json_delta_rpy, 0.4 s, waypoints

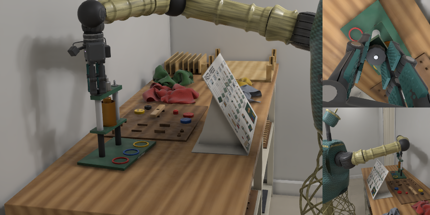R 839 -333 249, 0 0 -100, -16 -99 0, 28. Base. Camera 1359 1244 643, -41 -87 -27, -90 44 -4

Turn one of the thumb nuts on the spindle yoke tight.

{"arm": {"position": {"x": -1.9, "y": -0.9, "z": 0.2}, "rotation": {"roll": -0.5, "pitch": 0.0, "yaw": -46.6}, "grip": 0.20}, "base": {"forward": -0.3, "left": 0.0, "turn_left": 0.0}}
